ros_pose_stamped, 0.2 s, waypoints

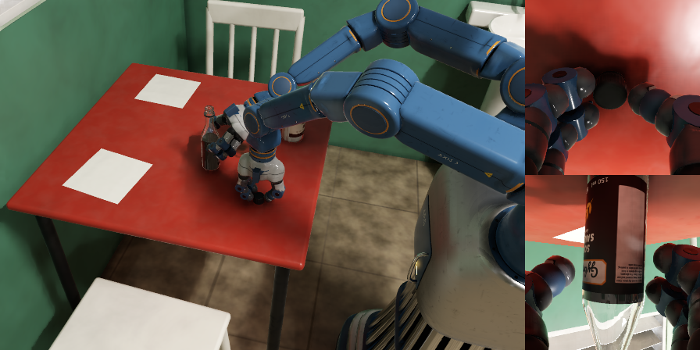R 704 -160 818, 69 43 -57, -53 85 1, 55, tips 0 -39 116, 15 38 118, -15 38 118. L 558 -60 765, 0 0 -100, -100 10 0, 22, tips 0 23 115, 15 -21 117, -15 -21 117. Camera 410 752 1558, 13 -73 -67, -97 -22 5
right_pose: {position: {x: 0.7036, y: -0.1603, z: 0.8178}, orientation: {x: -0.242, y: 0.853, z: 0.129, w: 0.444}}
right_gripper: {position: 0.0552}
right_thumb: {thumb_x: 0.0000, thumb_y: -0.0395, thumb_z: 0.1162}
right_index: {index_x: 0.0153, index_y: 0.0383, index_z: 0.1175}
right_middle: {middle_x: -0.0153, middle_y: 0.0383, middle_z: 0.1175}
left_pose: {position: {x: 0.5582, y: -0.0601, z: 0.7653}, orientation: {x: -0.673, y: 0.740, z: 0.000, w: 0.001}}
left_gripper: {position: 0.0221}
left_thumb: {thumb_x: 0.0000, thumb_y: 0.0232, thumb_z: 0.1149}
left_index: {index_x: 0.0152, index_y: -0.0215, index_z: 0.1169}
left_middle: {middle_x: -0.0152, middle_y: -0.0215, middle_z: 0.1169}

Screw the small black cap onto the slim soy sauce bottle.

right_pose: {position: {x: 0.7103, y: -0.1558, z: 0.8122}, orientation: {x: -0.241, y: 0.853, z: 0.128, w: 0.444}}
right_gripper: {position: 0.0461}
right_thumb: {thumb_x: 0.0000, thumb_y: -0.0345, thumb_z: 0.1161}
right_index: {index_x: 0.0153, index_y: 0.0333, index_z: 0.1175}
right_middle: {middle_x: -0.0153, middle_y: 0.0333, middle_z: 0.1175}
left_pose: {position: {x: 0.5585, y: -0.0601, z: 0.7579}, orientation: {x: -0.673, y: 0.740, z: 0.000, w: 0.002}}
left_gripper: {position: 0.0117}
left_thumb: {thumb_x: 0.0000, thumb_y: 0.0162, thumb_z: 0.1119}
left_index: {index_x: 0.0152, index_y: -0.0145, index_z: 0.1139}
left_middle: {middle_x: -0.0152, middle_y: -0.0145, middle_z: 0.1139}
